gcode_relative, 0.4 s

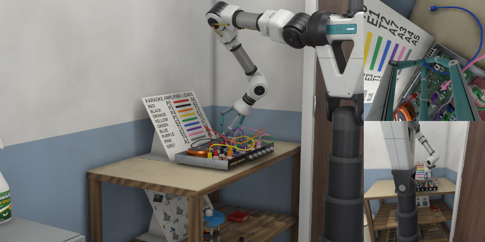R -62 -701 919, 18 -60 -78, -22 75 -63, 7, tips 0 -7 197, 11 3 199, -11 3 199. Base. Camera 1673 1065 1345, -64 -76 -15, -76 65 0

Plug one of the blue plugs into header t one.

G91 G1 X-0.4 Y0.0 Z-0.6 A0.0 B0.0 C0.0 S0.0
